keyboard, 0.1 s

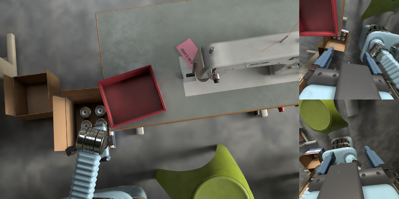R 207 1012 -602, 0 100 0, 14 0 -99, 94. L -160 1024 29, 0 100 0, 14 0 -99, 94. Camera 1962, 0 98 18, 100 0 0

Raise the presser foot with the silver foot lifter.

L> d8 f3 w8 i1 l1
